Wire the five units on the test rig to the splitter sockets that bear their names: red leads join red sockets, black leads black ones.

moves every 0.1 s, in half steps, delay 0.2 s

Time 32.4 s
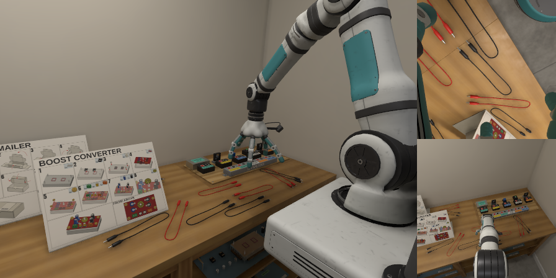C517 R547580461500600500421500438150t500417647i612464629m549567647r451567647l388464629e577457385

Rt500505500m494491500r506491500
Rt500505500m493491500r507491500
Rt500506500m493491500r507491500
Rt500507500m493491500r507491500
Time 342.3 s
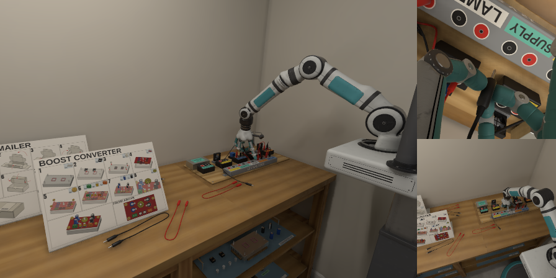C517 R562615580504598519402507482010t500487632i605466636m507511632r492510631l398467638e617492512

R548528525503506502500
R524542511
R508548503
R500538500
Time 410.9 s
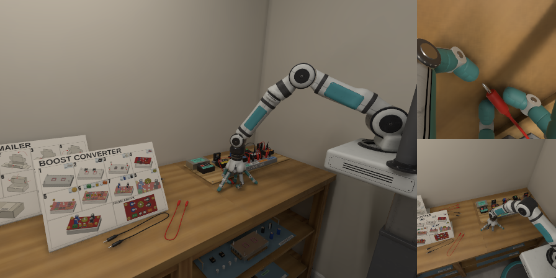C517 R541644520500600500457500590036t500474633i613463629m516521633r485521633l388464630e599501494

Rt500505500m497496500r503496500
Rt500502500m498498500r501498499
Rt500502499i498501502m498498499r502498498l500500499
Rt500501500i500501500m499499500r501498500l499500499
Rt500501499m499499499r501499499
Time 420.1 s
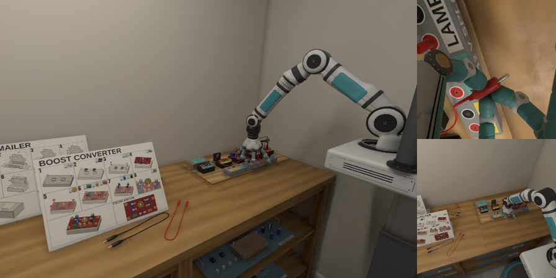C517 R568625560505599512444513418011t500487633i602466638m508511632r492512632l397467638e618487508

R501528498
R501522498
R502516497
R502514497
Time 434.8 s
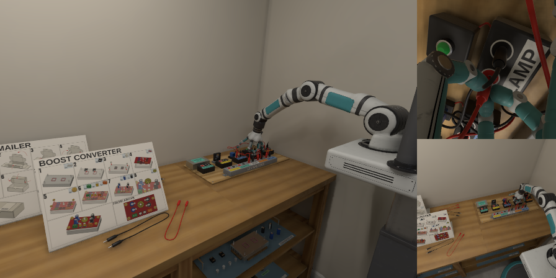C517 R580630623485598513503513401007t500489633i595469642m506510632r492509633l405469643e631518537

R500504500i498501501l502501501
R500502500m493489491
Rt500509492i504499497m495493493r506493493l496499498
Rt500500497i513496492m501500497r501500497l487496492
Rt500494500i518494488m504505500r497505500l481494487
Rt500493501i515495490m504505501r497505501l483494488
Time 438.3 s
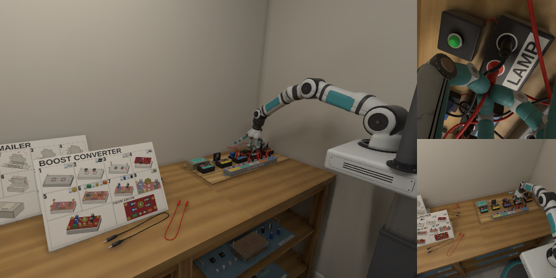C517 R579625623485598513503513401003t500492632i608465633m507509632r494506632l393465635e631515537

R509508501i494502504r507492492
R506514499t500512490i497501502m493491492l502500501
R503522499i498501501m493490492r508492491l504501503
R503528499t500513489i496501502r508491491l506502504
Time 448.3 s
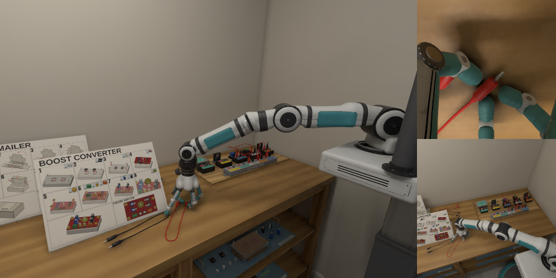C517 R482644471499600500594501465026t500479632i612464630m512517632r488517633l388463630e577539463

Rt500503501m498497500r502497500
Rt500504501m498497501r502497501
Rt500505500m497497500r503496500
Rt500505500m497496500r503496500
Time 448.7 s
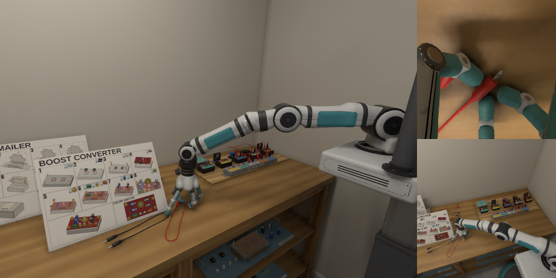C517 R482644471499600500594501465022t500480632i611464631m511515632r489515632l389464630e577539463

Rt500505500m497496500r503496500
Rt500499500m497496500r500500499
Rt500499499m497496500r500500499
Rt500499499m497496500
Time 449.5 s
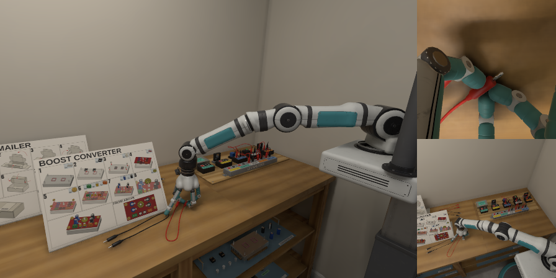C517 R482644471499600500594501465011t500485633i612464630m506509633r491512632l387463629e577539463

R506498499t500502499i497501503l506502505
Ri495502504m499498499l504501503
Ri497501502r501498499l502501501
hold
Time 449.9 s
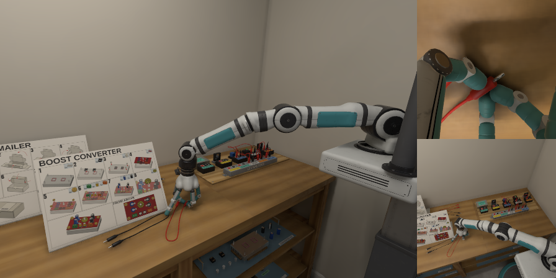C517 R482644471499600500594501465010t500486633i609465633m507510633r492511633l392465633e577540463

hold
R504496501
R506492499
R507476500500502500500
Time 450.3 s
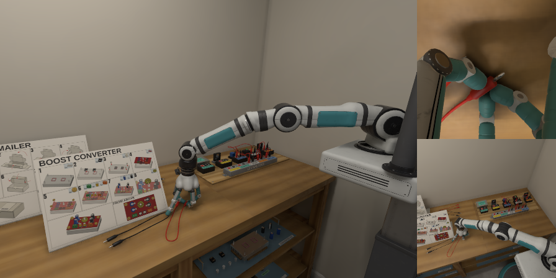C517 R482643471498600500594502465010t500486633i604466637m507510633r492512633l395466636e577539463

R508456503500504500500
R519434518502510501500
R539426536503520499500
R558428557501530498500
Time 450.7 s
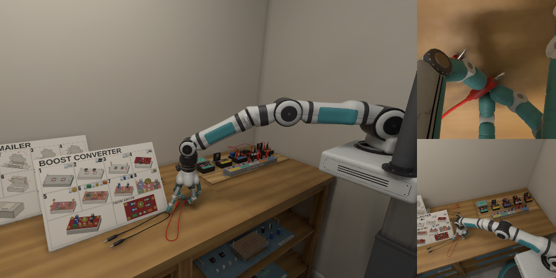C517 R483638472498600501593502463010t500486633i602467639m507510633r492512633l398467638e577534463

R574442569501540498500
R581458579503546499500
R584472583504548498500
R585482584504548498500
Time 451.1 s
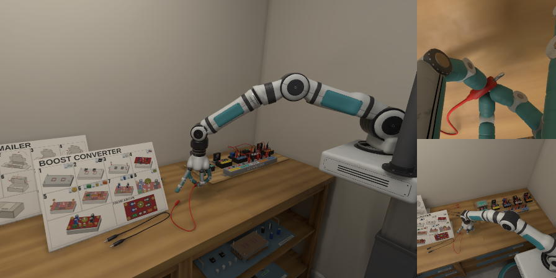C517 R495624485499600502581502441010t500486633i602467639m507510633r492512633l398467638e582511468

R587488586506548499500
R589492587504548501500
R589492587504548501500
R589492587504550501500
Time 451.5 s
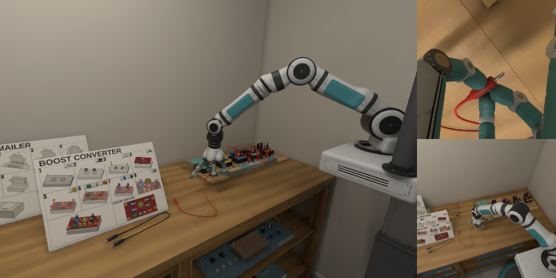C517 R513621504500600505555504416010t500486633i602467639m507510633r492512633l398467638e590497476

R587492586504550501500
R587492586504548501500
R587492586506548502500
R587492586506550502500
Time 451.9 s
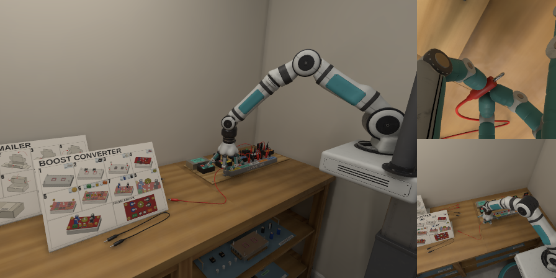C517 R531620523501600507521507402010t500486633i602467639m507510633r492512633l398467638e598489485

R589494587506550502500
R589492587506548502500
R587494586505548503500
R584496583505546503500
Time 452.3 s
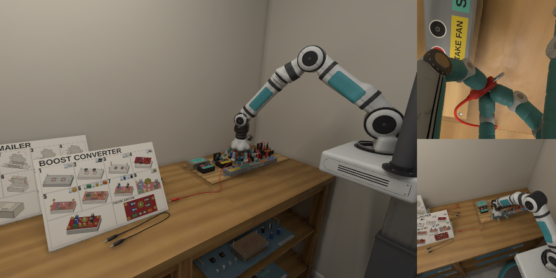C517 R550619542503599510484511402010t500486633i602467639m507510633r492512633l398467638e606484493

R581502579505544503500
R565524561506536502500
R544548542504524501500
R521556522503512499500
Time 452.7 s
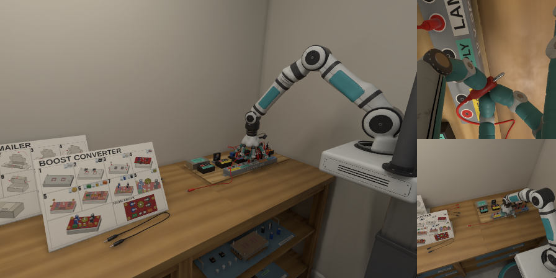C517 R567619559504599512452513413010t500486633i602467639m507510633r492512633l398467638e615483502

R510548507502504501500
R501536498
R502528497
R501522498
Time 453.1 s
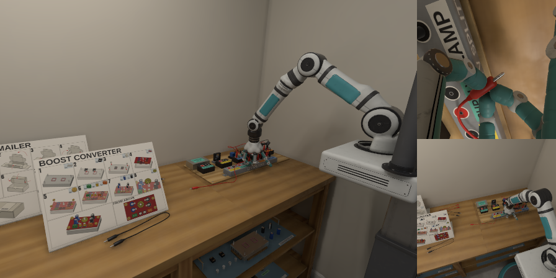C517 R571630564505599513445514418010t500486633i602467639m507510633r492512633l398467638e614489508

R504518498
R502516497
R502516497
R503520495
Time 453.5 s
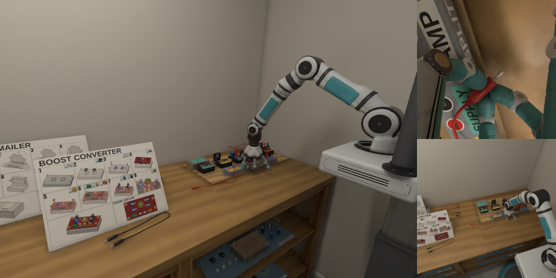C517 R571635563505599514445514418010t500486633i602467639m507510633r493511632l398467638e612492509

R505520496
R505508496i505498496r498498500
R505496496t500502499
R506470495
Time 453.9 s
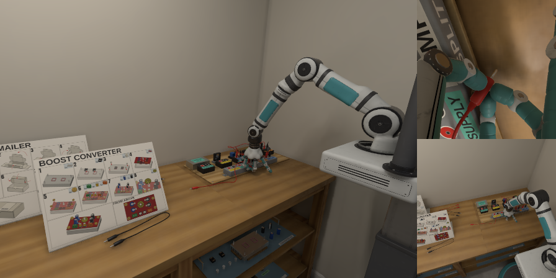C517 R572638562504599514445514418009t500487633i602467639m507509633r493511632l398467638e611494510

R507444493
R503420499500504500500
R495406514500510500500
R480408540502522501500
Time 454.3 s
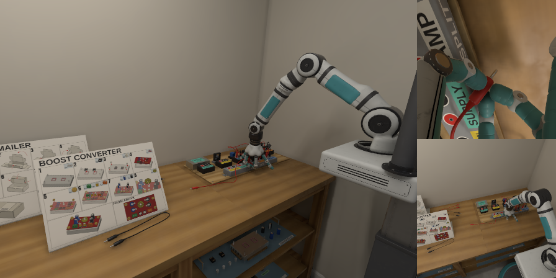C517 R572631561505599514445514418010t500487633i604466637m507509633r492511633l398467638e613490508

R466420564503534502500
R457440582505542503500
R451462590504548505500
R458500580504544505500
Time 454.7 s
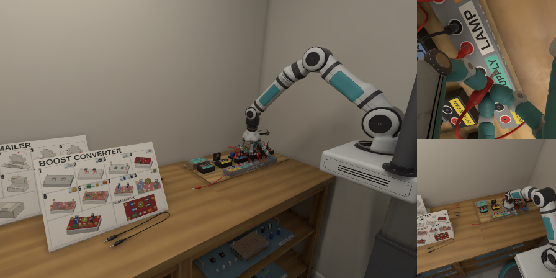C517 R566612571506599515430515430010t500487633i604466637m507509633r492511633l398467638e617484505

R469534564505534503500
R483570536503520502500
R493590514503508502500
R501582503
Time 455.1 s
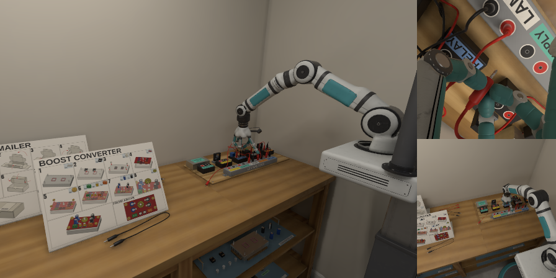C517 R558615587508599515413514453010t500487633i604466637m507509633r492511633l398467638e612497513

R503558499r502498499
R504538498
R505528496
R506516492
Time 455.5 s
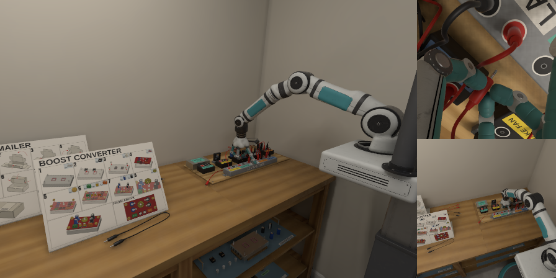C517 R557631588508598516412514455009t500487633i604466637m507509633r492511633l398467638e609508517

R509504487
R511494483
R512490482
R511488483
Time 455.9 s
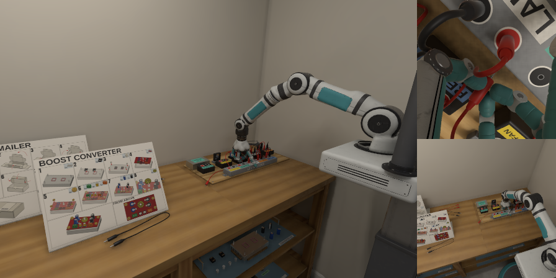C517 R558634586508598516412514455009t500487633i604466637m507509633r493511633l397467638e608509517

R510488485
R507484490
R505476496
R503466499
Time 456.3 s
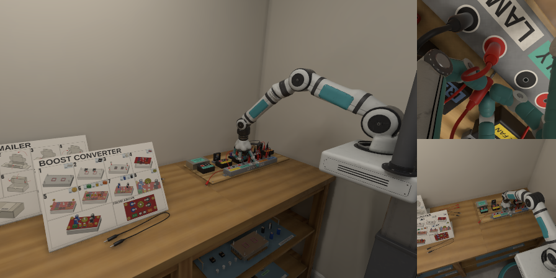C517 R560632583508598516412514455009t500487633i604466637m507509632r492511633l397467638e609505515

R503456499
R499430497
R497410491497500501500
R482426473494500505500
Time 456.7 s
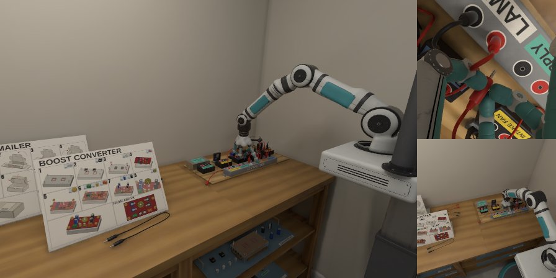C517 R560624583508598516412514455009t500487633i604466637m507508632r492511633l398467638e610501514

R465464455490500510500
R462508450489500509500
R466538458490500508500
R481554475
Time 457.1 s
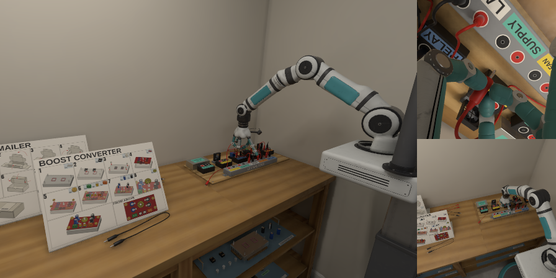C517 R554612576503599511411508454009t500487633i604466637m507508632r492511633l398467638e612492509

R495554489
R502536497
hold
hold
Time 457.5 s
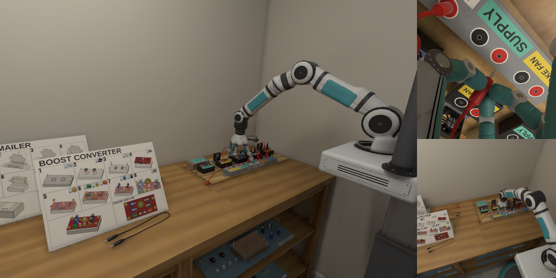C517 R550623571501600508411504454009t500487633i604466637m507508632r492511633l398467638e608497510

hold
R503508499
R502516501
R503512499
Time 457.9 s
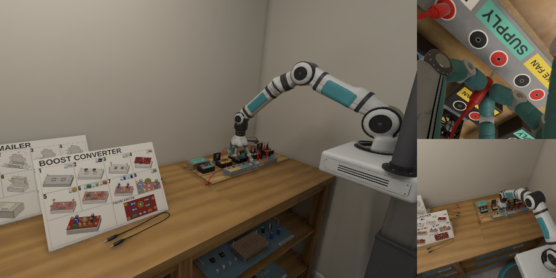C517 R550624571501600508411504454009t500487633i604466637m507508632r492511633l398467638e608498510

hold
hold
hold
R505502496512500508500
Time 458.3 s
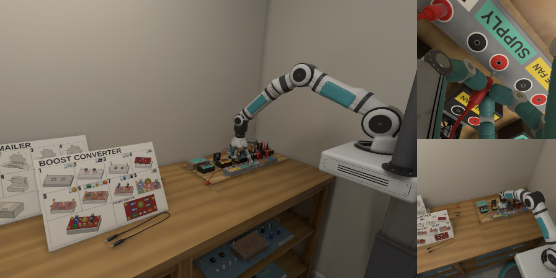C517 R550626571501600508411504454009t500487633i604466637m507508632r492511633l398467638e607500510

R507506493524500514500
R511506488530500516500
R510506490529498515500
R506508492516498508500
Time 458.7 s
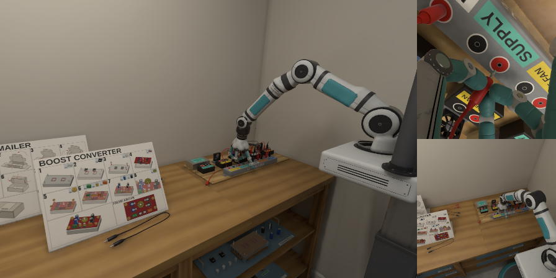C517 R551627570494598519411504454009t500487633i604466637m507508632r492511633l398467638e608496508

R504510493505500503500
R504506498
R504504498
R505500496
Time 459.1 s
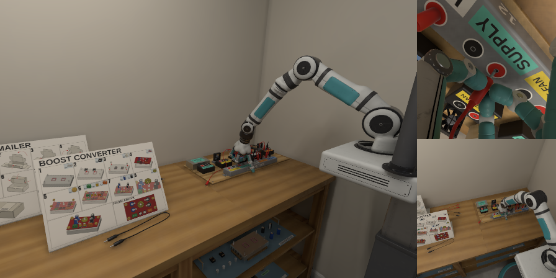C517 R551630569489595529411503454009t500487633i604466637m507508632r492511633l398467638e609493506

R506500495
R506500495498500499500
R506500492495500497500
R506500492492500497500
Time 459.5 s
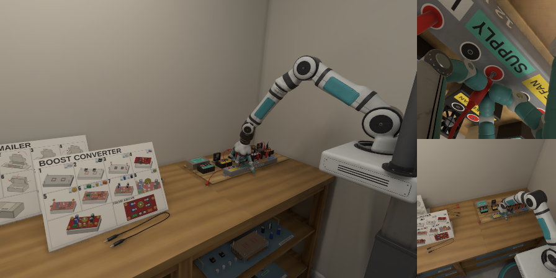C517 R552630568489595529411503454008t500487633i604466637m507508632r492511633l398467638e608493506

R507502493491500496500
R506502495492500497500
R504502493495500497500
R503500495497500498500
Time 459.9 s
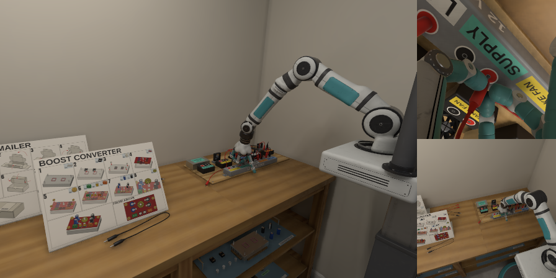C517 R553630567492597524411503454008t500487632i604466637m506508632r492511633l398467638e608493506

hold
hold
R503500502t500503498m498498499r502497498
Rt500505497i501500499m497497498r503496497l497499498
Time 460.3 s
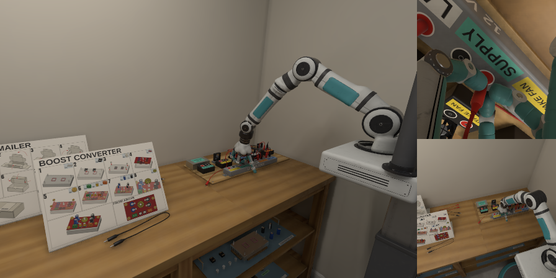C517 R553631566493597522411504454008t500487632i604466637m507508632r492511633l398467638e608494506

R504502501t500507495i499501501m496496496r504494495l499499499
R504504501t500508495i498501502m496496496r505493495l501500500
R503506499t500508494i498501501r505493494l502500501
R501506498i498500501l505501503
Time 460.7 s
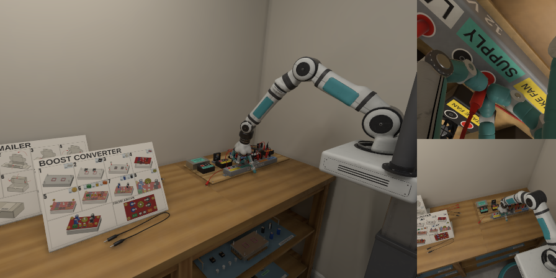C517 R553631566493597522411504454006t500488632i602467638m505506631r492511633l397467638e608494507

R501506498i498501501l507502504
Ri495501503
R503504499i495502503l505502503
R503504499i495502503l505502503
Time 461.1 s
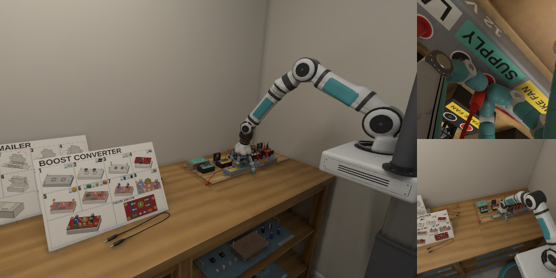C517 R553632566493597522411504454006t500488632i600468640m505506631r492511633l403468641e608495507

hold
R503504499i496501502
hold
hold
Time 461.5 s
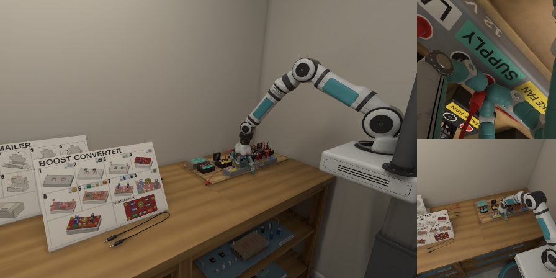C517 R553632566493597522411504454006t500488632i595470643m505506631r492511633l408470644e608495507

R503502499i497501501l501500500
R503500499t500506496i498501501m498497498r504494496
Rt500502499i501500500m499499500r501498499
Rt500499500m500501500r500501500l499500500
hold
Rt500498500m501501500r499501500
Rm501502500r499501500
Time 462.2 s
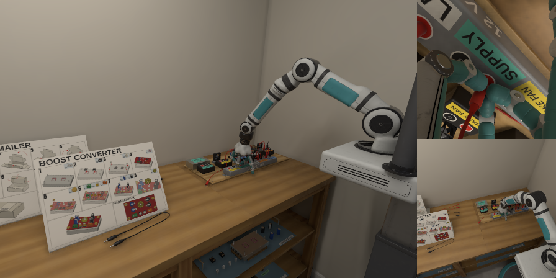C517 R553632566493597522411504454007t500488632i592470644m505506631r492511633l409470645e608495507

Rt500497500m502503500r498502500
Rt500496500i508497495m504507501r497504500l491497495
Rt500496500i514495491m504506501l485495490
Ri514495490r499501500l485495490
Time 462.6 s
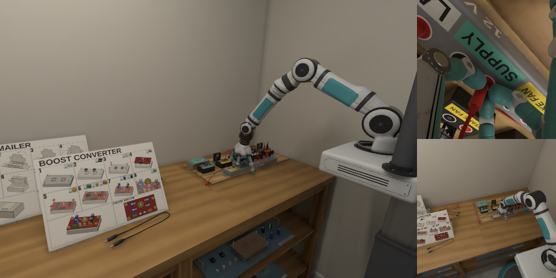C517 R553632566493597522411504454012t500485632i593470644m507509631r491513633l408470645e608495507

R502494501i512496490m502503501l489496491
R501480506494500498500l492497493
R502466508487500494500i506498495l494498495
R500464510486500493500
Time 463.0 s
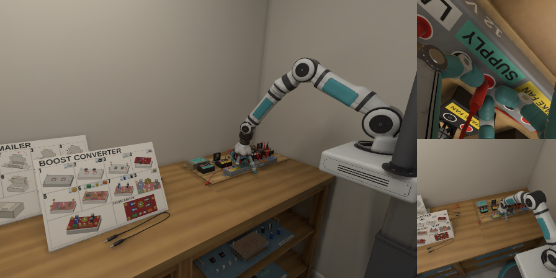C517 R553632566493597521411504454020t500482632i608465633m510514632r489515633l393465634e608495507

R501470506486500493500
R502482501l499500499
hold
hold
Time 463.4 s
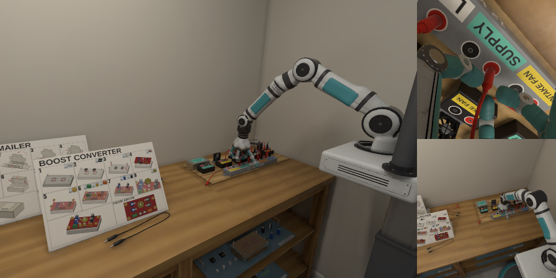C517 R553625568498599511411504454021t500482632i613463629m511515632r489515633l388463630e609495508

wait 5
R504500501
R506500502t500501500m499499500r501498500
Rt500505500m497496500r503496500
R504498501r503496500
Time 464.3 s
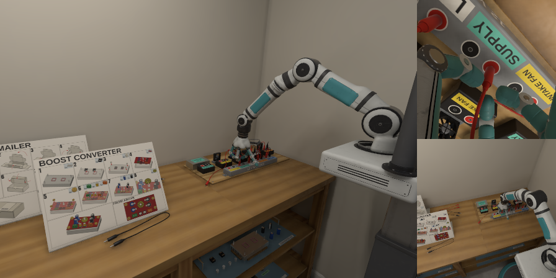C517 R553625568498599511411504454021t500482632i613463629m511515632r489515633l387463629e609495508

Rt500505500m497496500r503496500
Rt500505500m497496500r503496500
Rt500505500m497496500r503496500
Rt500505500m499498500r503496499
